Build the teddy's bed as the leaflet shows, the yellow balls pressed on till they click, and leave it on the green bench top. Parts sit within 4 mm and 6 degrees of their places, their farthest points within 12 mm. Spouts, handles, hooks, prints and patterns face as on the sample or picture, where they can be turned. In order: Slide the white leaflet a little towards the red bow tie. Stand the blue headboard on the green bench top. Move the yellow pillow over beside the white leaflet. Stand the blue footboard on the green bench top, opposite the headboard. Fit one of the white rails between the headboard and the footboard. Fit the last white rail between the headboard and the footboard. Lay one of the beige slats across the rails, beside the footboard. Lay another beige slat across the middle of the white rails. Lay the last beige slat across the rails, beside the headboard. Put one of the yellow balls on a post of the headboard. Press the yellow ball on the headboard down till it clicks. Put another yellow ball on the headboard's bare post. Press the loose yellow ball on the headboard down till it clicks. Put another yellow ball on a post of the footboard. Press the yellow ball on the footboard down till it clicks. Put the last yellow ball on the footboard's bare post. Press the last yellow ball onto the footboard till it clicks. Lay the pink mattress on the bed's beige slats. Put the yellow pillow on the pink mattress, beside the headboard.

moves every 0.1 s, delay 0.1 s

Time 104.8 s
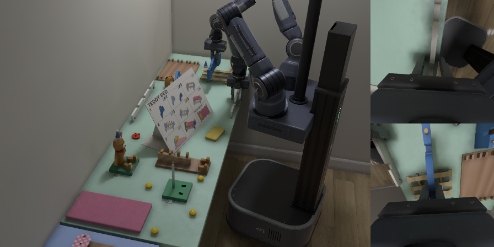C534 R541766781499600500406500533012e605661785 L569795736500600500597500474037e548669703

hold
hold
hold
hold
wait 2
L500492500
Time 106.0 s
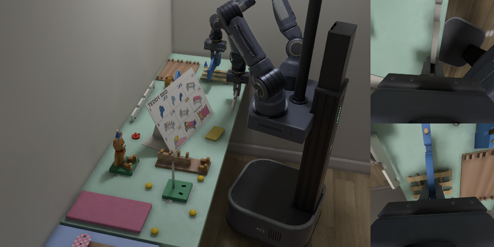C534 R541766781499600500406500533012e605661785 L566783733500600501598500478008e547660686

L478459467502489500500
L475458465502488500500
L470455468502485500500
L468456473501484500500
L467462486500484500500
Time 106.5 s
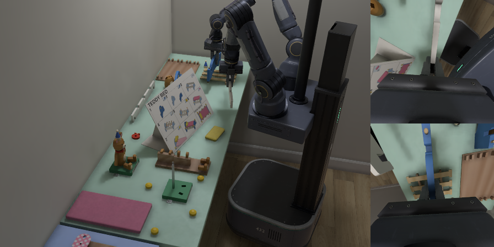C534 R541766781499600500406500533012e605661785 L552760716500600506600500503008e558650651

R501499499 L468470500500485500500
R504500495500499500500 L466477517499485499500
R508501488 L464482531498484500500
R515503476500497500500 L462487542498484500500
R522505464500495500500 L463489547499486500500
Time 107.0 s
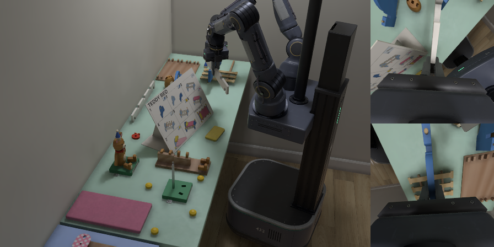C534 R543766777499600500405500532012e606660784 L533746723500600503595499532008e552652657

R528506454500494500500 L463491550499486500500
R532508449500494500500 L464493550499486500500
R534510446500493500500 L467494548499488500500
R532512448500494499500 L473495541499490501500
R528515456499495499500 L480496529499493501500
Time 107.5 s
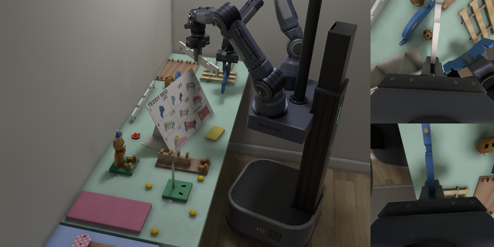C534 R558771751499600500402499521012e606655774 L513742749501600500584499554008e541663681

R522518467499496500500 L488497517500496501500
R513517480499497500500 L495498508
R506514491
R502508497
hold
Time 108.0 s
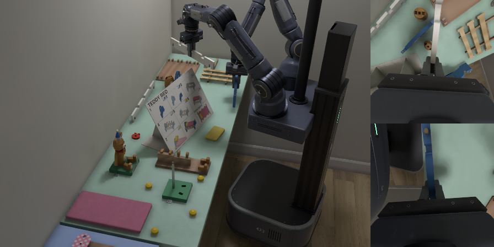C534 R566779739500600499401500515012e600656768 L509742756500600500581500559008e540666686

hold
hold
hold
R501500501 L501499500
hold
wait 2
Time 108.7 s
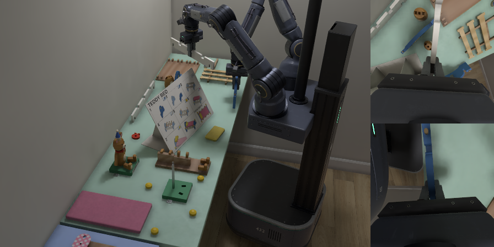C534 R566780739500600499401500515012e599657768 L509742756500600500581500559008e540666686

R500503499
R501507499
R501509499 L501499500
R501508500
R500505500
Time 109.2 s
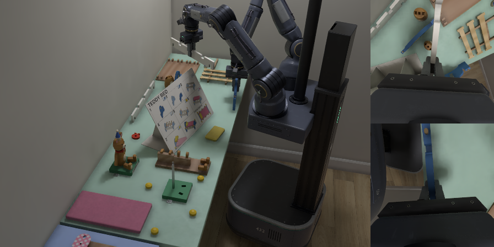C534 R566784739500600499401500515012e596658767 L509742756500600500581500559008e540666686

hold
R501500499
R501500499500500501500
hold
hold
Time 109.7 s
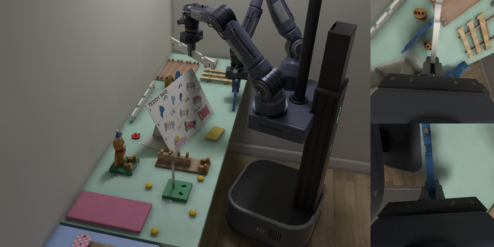C534 R566785739499600499401499516012e596658766 L509742756500600500581500559008e540666686

R501501500500500500525
hold
hold
hold
hold
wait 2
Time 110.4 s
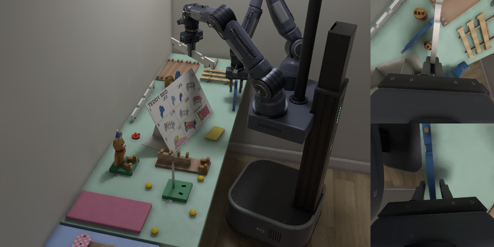C534 R566785739499600499401499516037e595658766 L509742756500600500581500559008e540666686

hold
hold
hold
hold
R501493499
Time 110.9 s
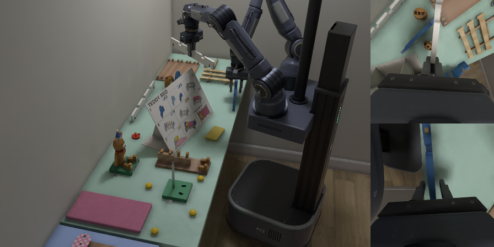C534 R566785739499600499401499515037e595658766 L509742756500600500581500559008e540666686

R501486499
R501479500
R501474501
R501471501
R501474503500503500500
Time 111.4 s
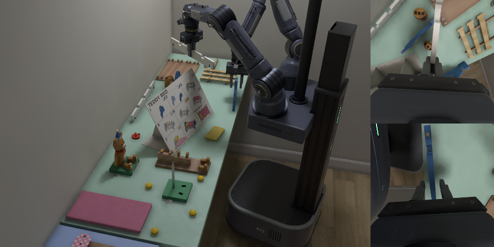C534 R566775739499600499401499515037e606654770 L509742756500600500581500559008e540666686

R501480513500510500500
R502488524500518500500 L501499500500499500500
R504496536500527499500 L505502501500496500500
R505502546500534499500 L510505502500492500500
R505506551500538500500 L518511506500483500500e503500505
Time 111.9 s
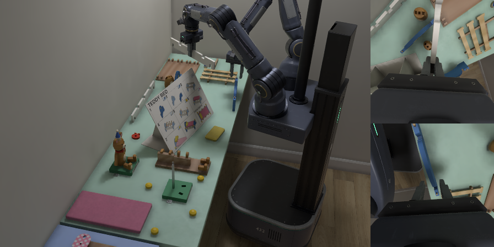C534 R567768752500600499412500547037e616651775 L510743757500600500578500562008e540665687

R505508554501541500500 L526517510500474500500
R505510555501541500500 L535521512500467500500
R506513555500541500500 L538521513500463500500
R506516554500541500500 L533519511501467500500
R505517552501539500500 L525516509501475500500
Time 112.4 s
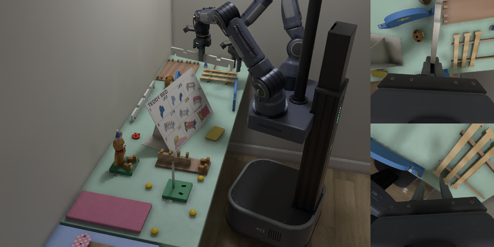C534 R570774782500600499469501595037e618653781 L526753763500600499534501594008e547664694

R504516547501535500500 L515515504500485500500
R503513538501529500500 L507513501500494500500
R502509527501521500500 L503508500
R502505516500513500500 L501502499
R501502507500506500500
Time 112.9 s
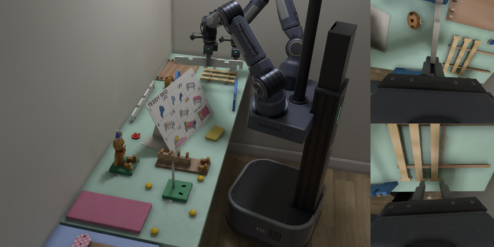C534 R572781802500600500520500598037e613657786 L532760765500600500515500599008e549665697

hold
hold
hold
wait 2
R501499498
hold
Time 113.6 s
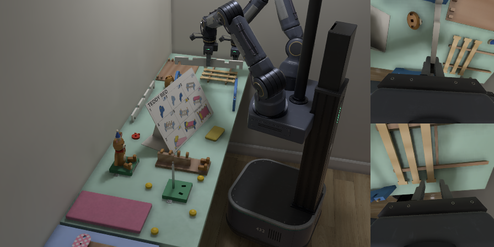C534 R572782804500600500526500597037e613658787 L532760765500600500516500599008e549665697

R500499498
hold
hold
hold
L500506499
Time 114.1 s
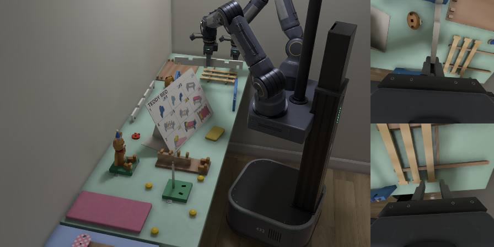C534 R572782803500600500526500597037e613658786 L532760765500600500516500599008e549665697

L500513499500499499500
L500522498
L500528498
L500530499
L500529499
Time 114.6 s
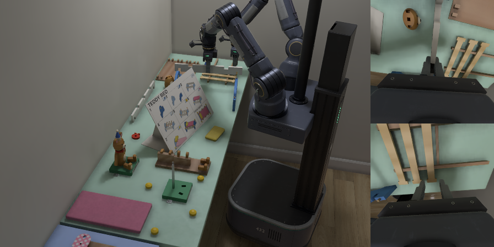C534 R572782803500600500526500597037e613658786 L531771764501600500515500599008e547668700

L501525499
L501521499
L500515499
L500510499
L501508499
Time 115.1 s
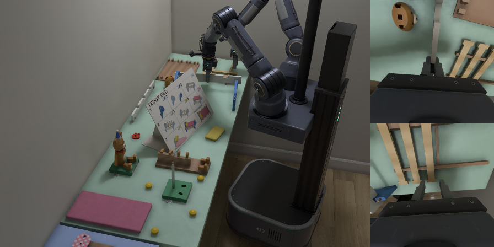C534 R572782803500600500526500597037e613658786 L531783764501600500515500599008e545674706

L501508499
L500506499
L500503499
hold
hold
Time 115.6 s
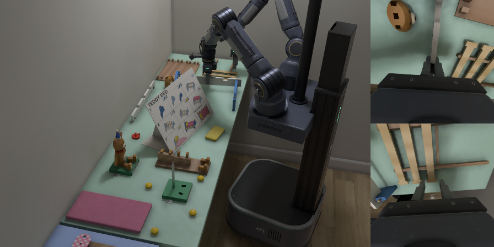C534 R572782803500600500526500597037e613658786 L531787764501600500515500599008e544676707

hold
L501503499
L501507499
L500507499
L500504500
hold
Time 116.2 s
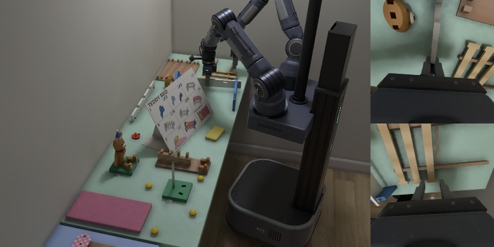C534 R572782803500600500526500597037e613658786 L531789764500600500515500599008e544677708

hold
L501500499500500500525
hold
hold
hold
hold
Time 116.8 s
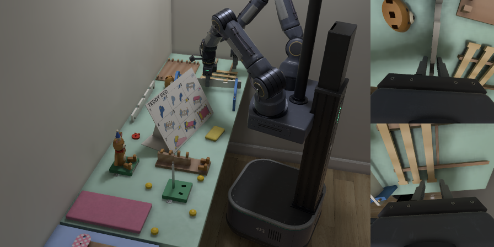C534 R572782803500600500526500597037e613658786 L531789765500600500515500599033e544677709

hold
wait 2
L500493499
L500486499
L501478499e499491490
L501472499e500489488
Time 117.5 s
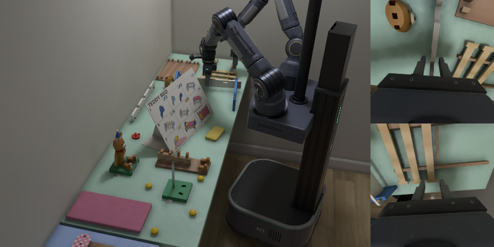C534 R572782803500600500526500597037e613658786 L531786765500600500515500599033e544675706

L498470498
L496471497501498499500
L485472493502491499500
L472473488503484500500
L461474482505478501500
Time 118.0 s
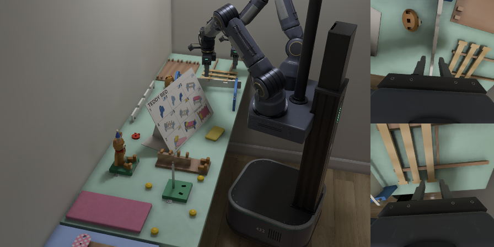C534 R572782803500600500526500597037e613658787 L528772763501600501509499600033e545669700

L454476479507473501500
L449478477507470501500
L445480476507469502500
L445485476507469504500
L445490476506468505500
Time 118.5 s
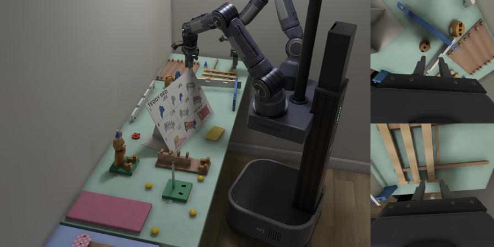C534 R572782803500600500526500597037e613658786 L500758751494599513455486588033e542663685

L443499475506467505500
L444509476505469506500
L445518475504470507500
L449523477504471507500
L457526481503476506500
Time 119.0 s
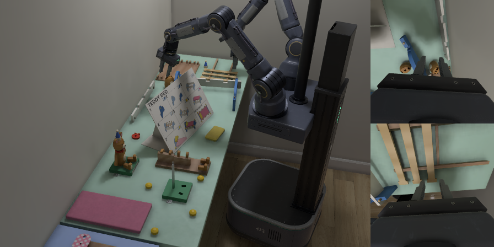C534 R572782803500600500526500597037e613658786 L469762738475596513415472545033e536670688

L467525487501482505500
L478521492501489503500
L489514497501495501500
L496506499500498501500
hold
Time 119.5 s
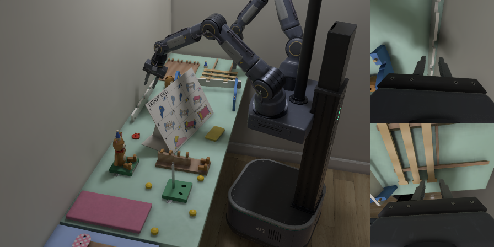C534 R572782803500600500526500597037e613658786 L455773733467594509409466523033e531678693

hold
hold
L499506500
L496514501
L493521501
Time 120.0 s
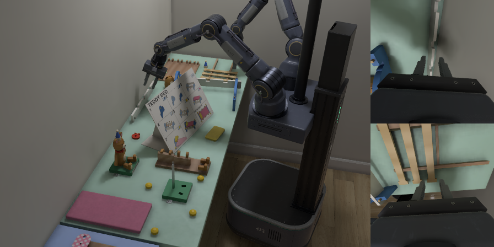C534 R572782803500600500526500597037e613658786 L454775734467594508409466523033e530680694

L492523501
L492524501
L493523502
L494520501
L495514501
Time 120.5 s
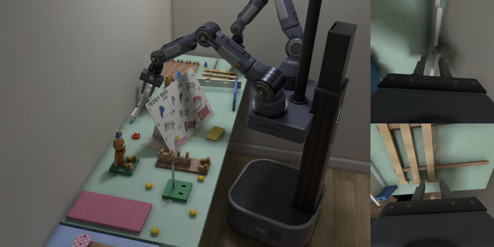C534 R572782803500600500526500597037e613658786 L450788735467594508409466523033e525690697

L497507500
hold
L501499500
L501499500500501500467
Le497502496
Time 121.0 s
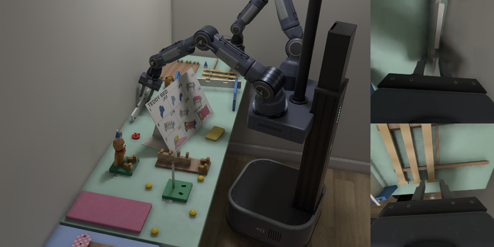C534 R572782803500600500526500597037e613658786 L449791735467594508409466523033e524692697

hold
hold
hold
hold
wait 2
R494498497 L501492499
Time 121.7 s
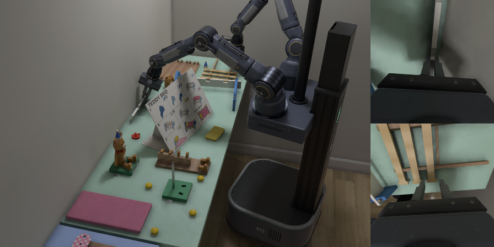C534 R572782803500600500526500597037e613658786 L449791735467594508409466524009e524692696

R484496494 L502484499
R470492490 L506474500501501500500
R460488487 L512465500501502499500
R461489486 L520458500502503498500
R467493488 L528455499502505497500
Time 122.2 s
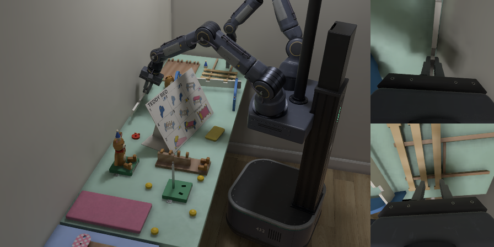C534 R557778799500600500526500597037e605660783 L452779735468594510409466525009e529681692

R479501493 L535451500502507497500
R491508497 L540453501502509496500
R498507499 L548458503500514495500
L555464504498519494500
L560478505495525494500
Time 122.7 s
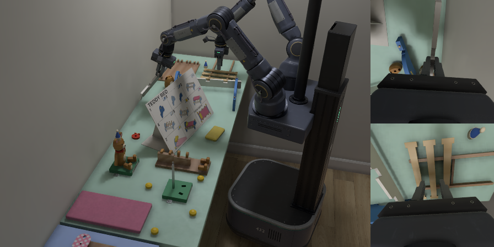C534 R549780796500600500526500597037e600662782 L474755736477596518413472541009e542661679

L564490505492531494500
L566499500490537495500
L565503493490540496500
L563506485491541497500e509492483
L560507479491542498500
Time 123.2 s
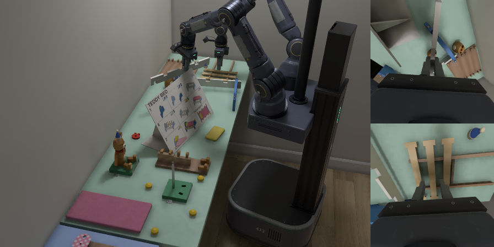C534 R549780796500600500526500597037e600662782 L508752735495599511455488589009e550654671

R500499499 L551507476492538499500
L544507477494533499500
L531505483496523500500
L518503489497514500500
L509501495498507500500
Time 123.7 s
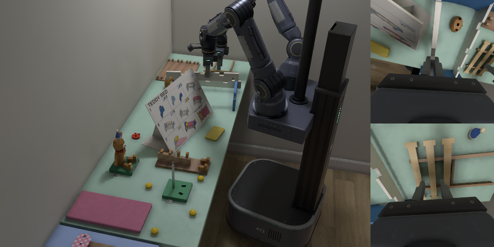C534 R549780796500600500526500597037e600662782 L529755725500600502509498600009e554651665

L503500498
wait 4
R501499500
hold
hold
R501500500
hold
hold
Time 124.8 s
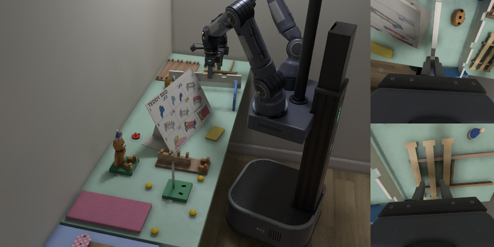C534 R549780797500600500526500597037e600662783 L531756724500600500515500599009e554651664

R501504499
R500510499
R500516500
R500520500
R501521500
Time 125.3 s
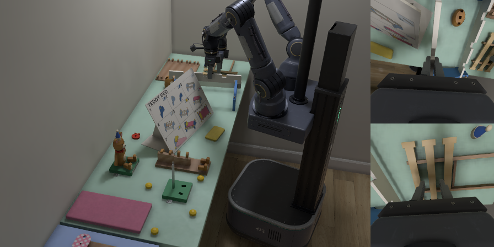C534 R549787796500600500526500597037e596666784 L531756724500600500515500599009e554651664

R501520500
R501516500
R501512499
R500506499
hold
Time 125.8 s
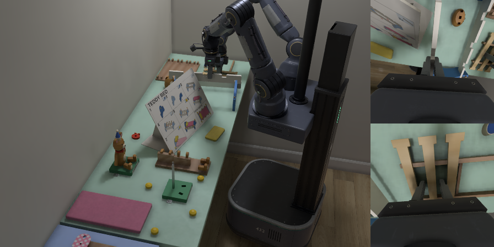C534 R549795796500600500526500597037e591671785 L531756724500600500515500599009e554651664

hold
R501499500500500500463
hold
hold
hold
hold
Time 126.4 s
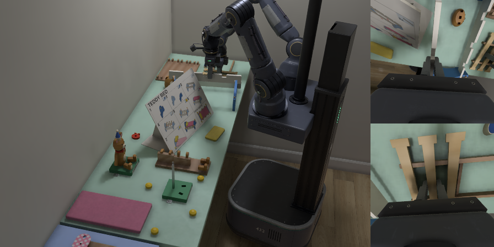C534 R549795797500600500526500597020e591671785 L531756724500600500515500599009e554651664

hold
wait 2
R500495499 L501505501
R500491499 L502513502
R501491500 L502522501
R501491500 L502528500
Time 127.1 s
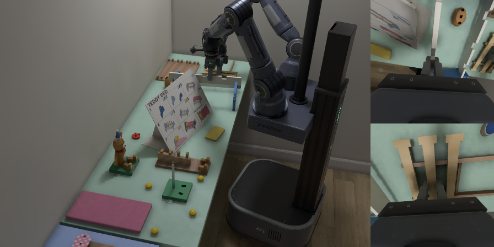C534 R549793796500600500526500597020e592670785 L532760725500600500515500599009e553652666

L501530499
L501530499
R501499499 L500527500
L500521499
L501515499
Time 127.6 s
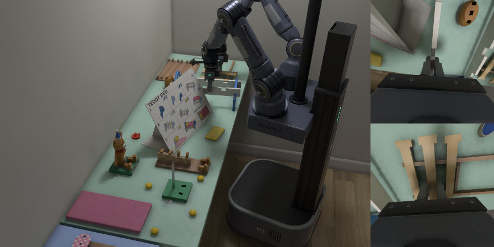C534 R549791797500600500526500597020e594668784 L532777725500600500515500599009e547658677

L501511499
L501509500
L501508500
L500505500
L500503499
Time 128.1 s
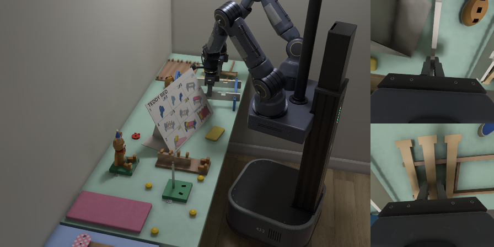C534 R549791796500600500526500597020e594668784 L532782725500600500515500599009e545660681

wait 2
L501499500
hold
L501500500
L501504500
L501507499
L500506499
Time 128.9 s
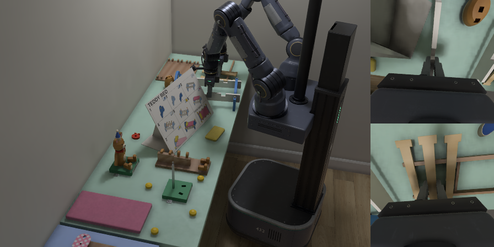C534 R549791796500600500526500597020e594668784 L532783725500600500515500599009e544660681

L500504499
hold
hold
L501500500500500500525
hold
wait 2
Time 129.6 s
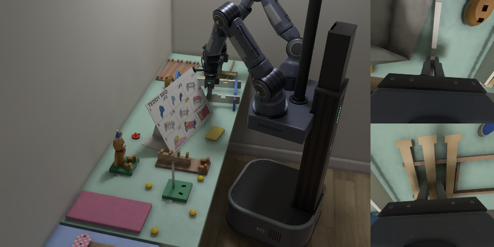C534 R549791796500600500526500597020e594668784 L532785725500600500515500599009e544661683

hold
hold
hold
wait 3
L500493499
L500485499
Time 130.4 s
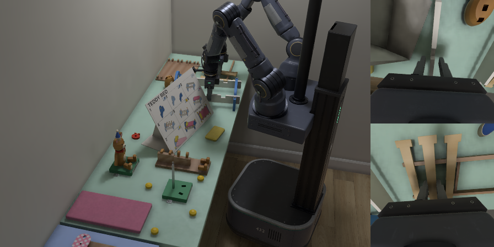C534 R549791797500600500526500597020e594668784 L532785725500600500515500599034e544661682

L501476499
R500498499501501500500 L501470500
R500493497501505500500 L500467501
R499486493500511500500 L498466502
R497476485500521500500 L492464507
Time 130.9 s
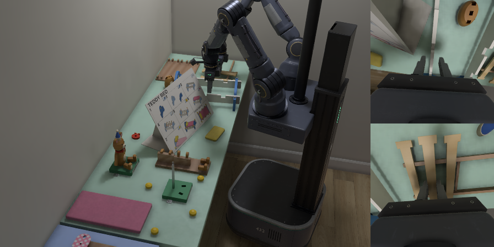C534 R549790796500600501529499596020e594667783 L532773725500600500515500599034e548656675

R496468477500529500500 L483463514499501501503
R496468467499534499500 L472466521499503501500
R497474459499537499500 L463473525499504500500e485510511
R499482448500539500500 L454482523500504500500
R503490441500539500500 L451492517501504500500
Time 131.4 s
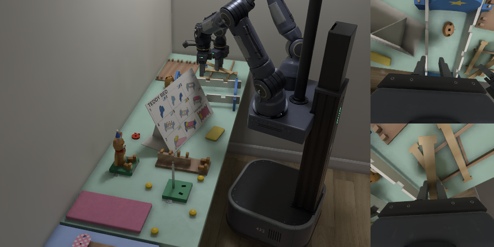C534 R547774779501600500579500561020e598657764 L517753735499600499520501598037e546657675

R507496437500539500500 L452497511501504500500
R510500438500538500500 L456497507501503500500
R511505443500534500500 L466498504501502500500
R509509456500527500500 L481499501
R506511472500518500500 L491499501500501501500
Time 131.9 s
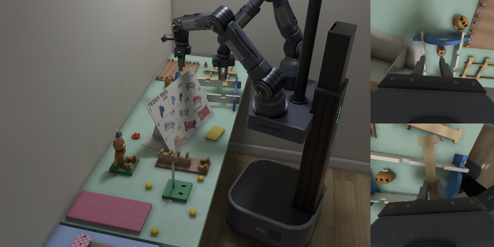C534 R551775747501600500600499498020e598654740 L495752740501600500525500597037e537666680

R504511486500508500500
R502507495
hold
hold
hold
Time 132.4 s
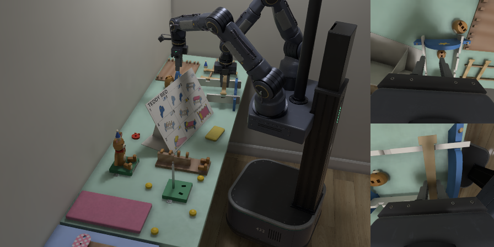C534 R552778741501600500599499486020e597656736 L493752740500600500526500597037e537666680

R501500499503501500500
R501502499506501500500
R501504499506500500500
R501506500
R501506501501500500500
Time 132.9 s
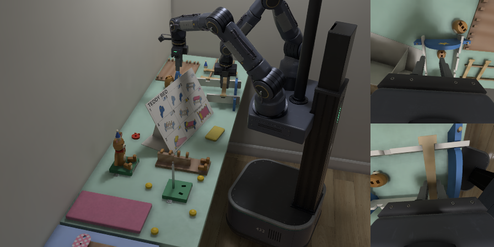C534 R552780741501600507599500485020e596657731 L493752740500600500526500597037e537666680

R501505502
R501503502
R501501502
R501501501498500500500
R501503500496500501500
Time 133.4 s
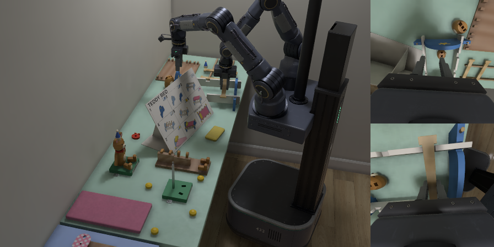C534 R552782742501600506599500485020e594658731 L493752740500600500526500597037e537666680

R501506500495500501500
R501507499496500501500
R501506499497500500500
R501503499
hold
